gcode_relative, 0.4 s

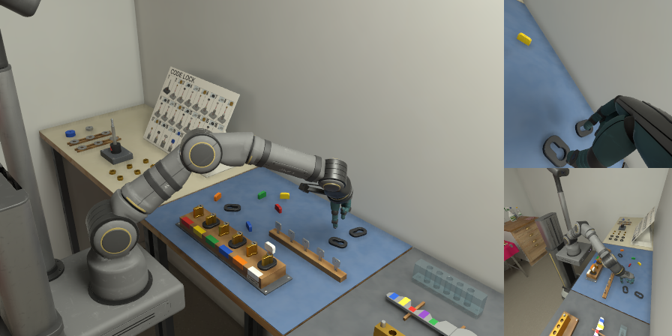R 602 -207 78, 0 0 -100, 96 28 0, 23, tips 13 15 105, 13 64 106, 5 37 62. Base. Camera -308 -900 823, 58 67 -47, 76 -65 1

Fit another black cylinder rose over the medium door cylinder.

G91 G1 X0.1 Y0.2 Z-16.0 A0.0 B0.0 C0.0 S22.9
